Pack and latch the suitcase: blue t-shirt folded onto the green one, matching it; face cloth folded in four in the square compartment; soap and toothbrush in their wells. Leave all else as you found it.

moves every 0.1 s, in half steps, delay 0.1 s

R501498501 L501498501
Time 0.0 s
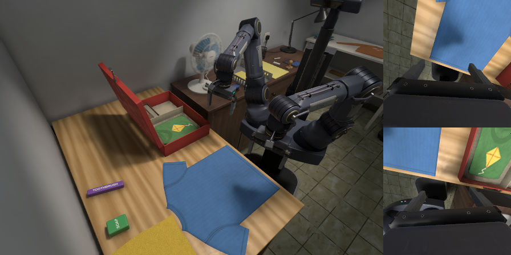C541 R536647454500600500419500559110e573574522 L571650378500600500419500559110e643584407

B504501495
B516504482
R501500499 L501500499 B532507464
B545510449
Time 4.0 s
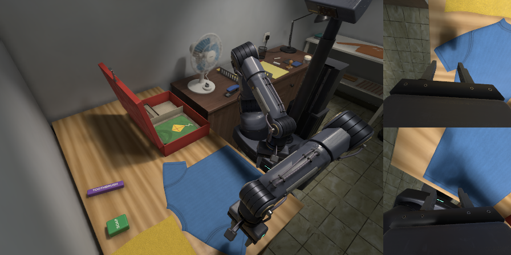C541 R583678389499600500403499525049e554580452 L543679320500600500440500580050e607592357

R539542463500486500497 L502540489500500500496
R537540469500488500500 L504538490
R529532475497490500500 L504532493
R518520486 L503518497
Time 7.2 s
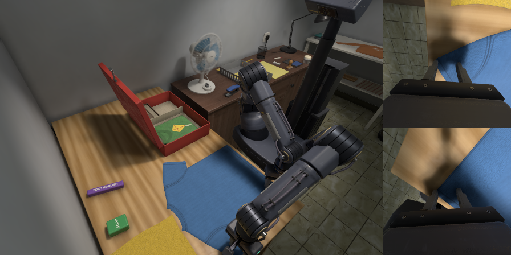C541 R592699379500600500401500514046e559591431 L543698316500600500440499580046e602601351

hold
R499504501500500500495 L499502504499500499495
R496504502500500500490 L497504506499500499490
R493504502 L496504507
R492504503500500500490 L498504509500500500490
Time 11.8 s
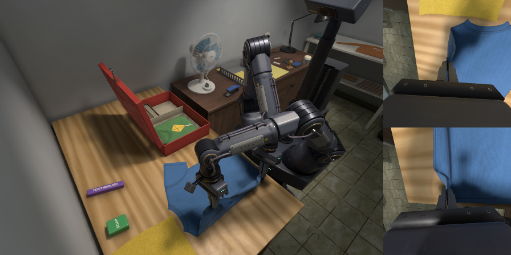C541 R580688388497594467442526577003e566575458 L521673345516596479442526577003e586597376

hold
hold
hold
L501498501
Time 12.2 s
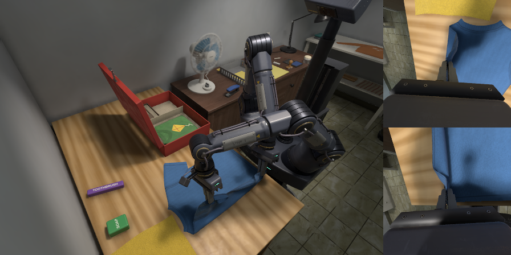C541 R579688390497593463448530580003e568574460 L519673349518596477442529576003e583599379

hold
R501500499
hold
hold
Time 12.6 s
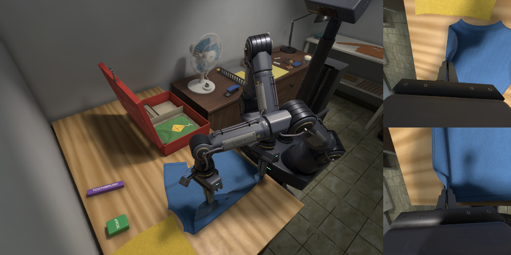C541 R579688389497593463448530580003e568574460 L519673349518596477442529576003e583599379

R501500501
hold
hold
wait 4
R496500507496512496500 L488504519496500499500
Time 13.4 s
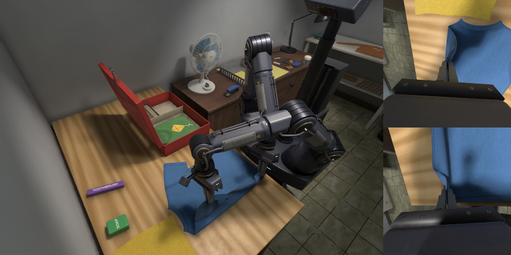C541 R579688389497593463448530580003e568574459 L519673349518596477442529576003e583599379

R494500513490522491500 L475508537493500496500
R491502516487524491500 L469512542490502493500
R492504515487524491500 L472516539491500495500
R494506513488524489500 L476520535493500496500
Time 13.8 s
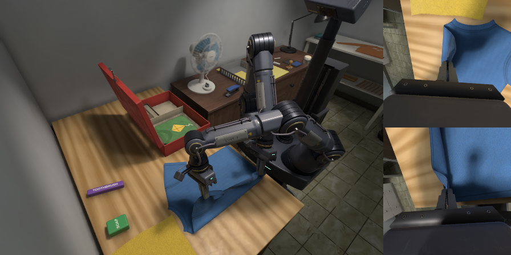C541 R578689391497591458460537584003e572573462 L515675354520594473443534575003e578603383

R492508512488524489500 L477524534494500495500
R493510510488524489500 L480526528494500495500
R496510510488522489500 L483526525493500496500
R498508509488520489500 L487526520493500496500
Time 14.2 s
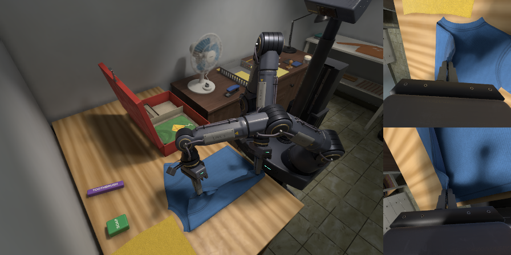C541 R576691394496587451478547586003e581572462 L509680361524592469445539573003e572611389

R497508506490520491500e540506483 L489526517494500495500
R497508503491520489500e537508480 L492528515494500495500
R499508504491518489500 L494528513494500497500
R499508504490516491500 L495526509494500497500
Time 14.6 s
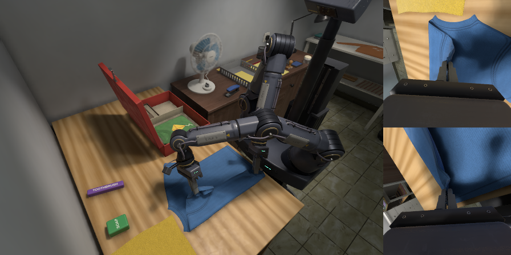C541 R575693395495584445495554584003e590573459 L507686365528589465446545571003e567618393

R500508503490514491500 L497524506494500497500
R501508501492512490500 L500524503496500496500
R501508501494512492500 L500520503497500497500
R501504501496508496500 L501512501
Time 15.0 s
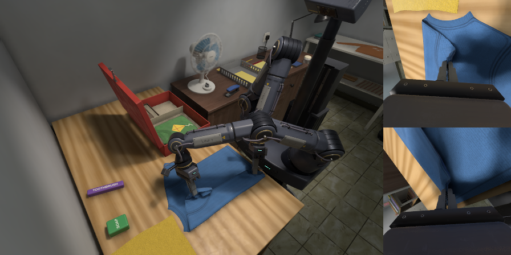C541 R575694395495580440508560580003e595575455 L505692366530587461447549569003e565624395

hold
hold
hold
L501500499499500499500
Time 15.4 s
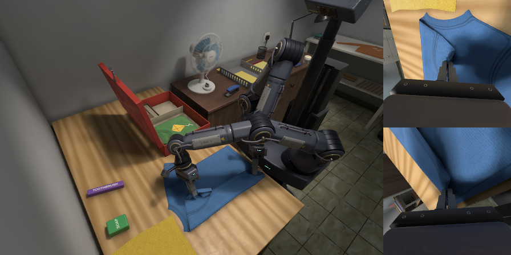C541 R575695395495579439512561578003e596576453 L505693367530587461447549569003e564625395

L501498499
L506488497501500501500
L510476492503500503500
L512470487504500504500
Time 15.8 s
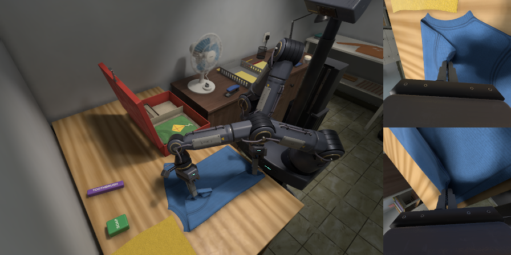C541 R575695395495579439512561578003e596576453 L506692366530587461447549569003e564625395

L515470484506500505500
L518468481506500505500
L519470479506500505500
L521470474507500504500
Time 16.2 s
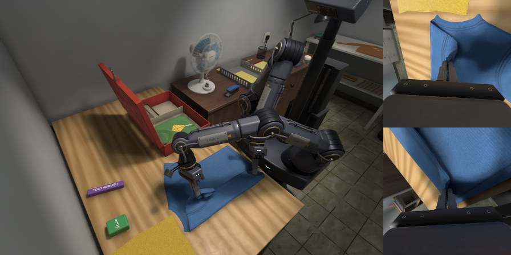C541 R575695395495579439511561578003e596576453 L509686362527590465446544571003e568616392

L524472471509500505500
L531474463510500507500
L535476459509500508500
L528482466507500507500
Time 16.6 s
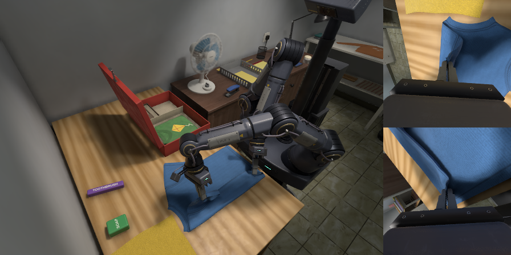C541 R575695395495579439511561578003e596576453 L514680355522593471444537574003e575607386

L516492479504500504500
L501506501499500499500
L488518519491500492500
L479526529485500489500
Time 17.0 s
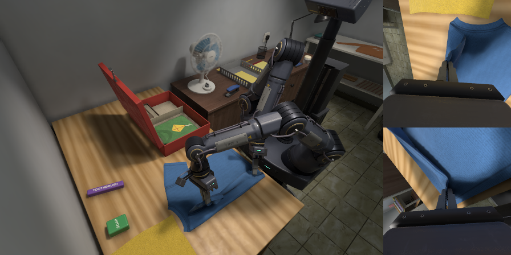C541 R575695395495579439511561578003e596576453 L516680352521594472443535575003e579603382

L479528529487500491500
L483528525488500492500
L487530520490500493500
L488530519491502495500
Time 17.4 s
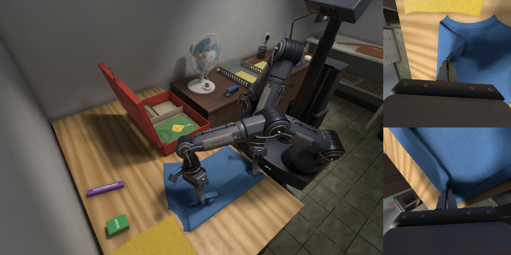C541 R575695395495579439511561578003e596576453 L512686357528589464446546571003e571612388

L489530517491502495500
L491526513491500495500
L493524510494500495500
L497514506497500497500
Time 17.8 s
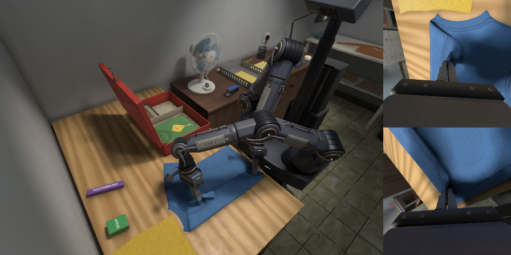C541 R575695395495579439511561578003e596576453 L509693361531585458448552568003e567620393

hold
hold
L501498501
hold
R499496507501500499510 L504492501501500501510
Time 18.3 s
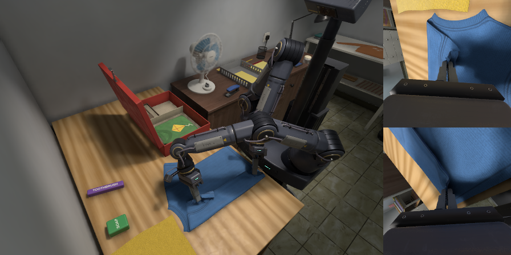C541 R575695395495579439511561578003e596576453 L509694361532585458449553568003e565622394

R491484524506496500504 L511474499506502503505
R483470539510492504508 L518456501510506504512
R480462549513490504500 L524444503512508505500
R478464551513488504513 L526442505512508505521
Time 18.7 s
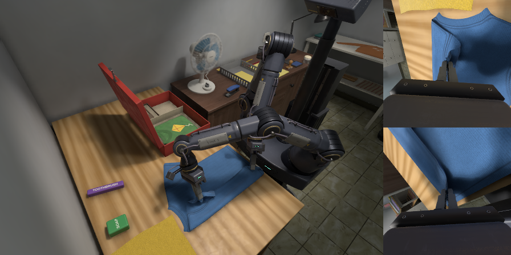C541 R572691401496582443508557582005e589572461 L512688361529588461450548572009e568616392

R474468544513490504500 L524450506512506505500
R473468538512492505500 L524454506512506505500
R469466537512492505508e435514595 L527456509512506505511
R465464544516488506500e466516594 L535452513514508505500
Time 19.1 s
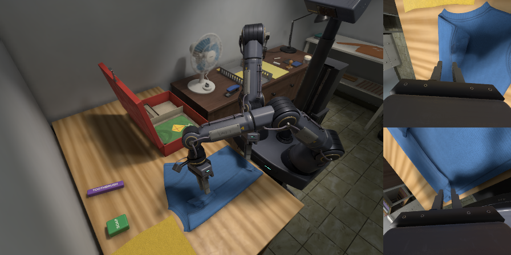C541 R566684410498587450500550587024e568571484 L516677362523592467452540578031e577603389

R460462550520484505509e492514585 L540456518516510506511
R456460552522484506500 L543466521519510509500
R451464550522482506509 L548480528519512509500
R447468549522482506500 L554490530517514508500
